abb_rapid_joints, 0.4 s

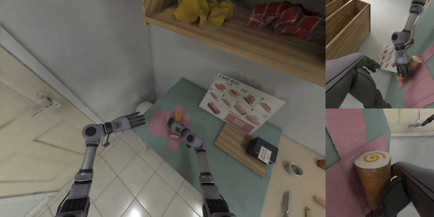R joints 6 0 80 -136 41 61, 575 -105 28, 76 -16 -63, 20 98 -1, 82, tips 15 -2 125, 25 95 126, 5 95 126, -15 95 122, -39 97 106. L joints 8 22 91 -88 68 75, 509 161 190, 57 -44 -69, 5 86 -51, 96, tips 15 12 123, 26 -105 124, 5 -106 125, -16 -106 122, -40 -102 103. Torso joints 566. Base. Head 0 57. Camera 230 0 786, 54 0 -84, 0 -100 0
T_ROB_R: MoveAbsJ [6.1,-0.2,80.3,-135.5,40.7,61.2], vmax, fine, tool0;
T_ROB_R: g_MoveTo 82.2;
T_ROB_R: Set_thumb [15.3,-2.1,124.6];
T_ROB_R: Set_index [24.9,95.2,125.7];
T_ROB_R: Set_middle [5.0,95.0,125.6];
T_ROB_R: Set_ring [-15.1,95.5,122.1];
T_ROB_R: Set_little [-38.5,96.7,106.0];
T_ROB_L: MoveAbsJ [8.4,22.3,91.3,-87.6,67.6,75.4], vmax, fine, tool0;
T_ROB_L: g_MoveTo 96.0;
T_ROB_L: Set_thumb [15.1,12.1,123.1];
T_ROB_L: Set_index [25.9,-105.5,124.4];
T_ROB_L: Set_middle [5.0,-106.3,125.3];
T_ROB_L: Set_ring [-16.1,-106.3,121.7];
T_ROB_L: Set_little [-39.7,-102.1,103.2];
Set_torso [566.4];
Set_base [0.0,0.0,0.0];
Set_head [-0.1,57.3];

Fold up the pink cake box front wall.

T_ROB_R: MoveAbsJ [6.1,0.0,81.3,-136.2,41.5,62.3], vmax, fine, tool0;
T_ROB_R: g_MoveTo 84.6;
T_ROB_R: Set_thumb [15.3,-3.1,124.7];
T_ROB_R: Set_index [25.2,95.4,125.7];
T_ROB_R: Set_middle [5.0,97.0,125.6];
T_ROB_R: Set_ring [-15.2,95.7,122.1];
T_ROB_R: Set_little [-38.9,95.9,106.2];
T_ROB_L: MoveAbsJ [9.0,21.7,91.1,-89.0,68.0,76.2], vmax, fine, tool0;
T_ROB_L: Set_thumb [15.0,11.9,123.1];
T_ROB_L: Set_index [25.9,-105.4,124.4];
T_ROB_L: Set_middle [5.0,-106.2,125.3];
Set_base [0.2,0.0,0.0];
